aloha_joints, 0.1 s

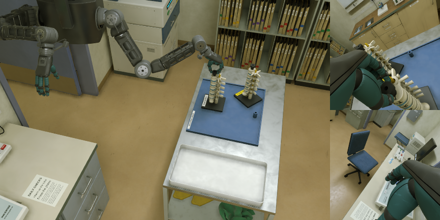R joints 110 7 -86 76 70 -90 76, 591 72 589, 3 2 -100, 99 -11 3, 96, tips 15 -12 123, 21 106 124, 4 106 125, -13 107 122. L joints 26 25 94 96 -22 -80 -14, 75 834 285, 0 0 -100, 7 -100 0, 21, tips 15 -29 124, 24 -66 125, 7 -65 125, -10 -41 58. Torso joints 578. Base. Camera 1668 710 1604, -68 -8 -72, -9 100 -2
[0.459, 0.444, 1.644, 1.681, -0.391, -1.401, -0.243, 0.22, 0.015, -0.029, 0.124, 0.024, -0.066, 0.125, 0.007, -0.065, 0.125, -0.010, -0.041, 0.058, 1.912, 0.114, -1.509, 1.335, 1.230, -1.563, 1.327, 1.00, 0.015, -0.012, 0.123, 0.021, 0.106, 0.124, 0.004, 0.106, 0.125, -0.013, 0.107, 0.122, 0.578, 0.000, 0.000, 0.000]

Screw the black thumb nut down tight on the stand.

[0.343, 0.523, 1.727, 1.611, -0.027, -1.551, -0.693, 0.06, 0.016, -0.043, 0.120, 0.023, -0.057, 0.123, 0.006, -0.059, 0.123, -0.010, -0.042, 0.057, 1.912, 0.114, -1.510, 1.334, 1.230, -1.563, 1.327, 1.00, 0.015, -0.012, 0.123, 0.021, 0.106, 0.124, 0.004, 0.106, 0.125, -0.013, 0.107, 0.122, 0.578, 0.000, 0.000, 0.000]
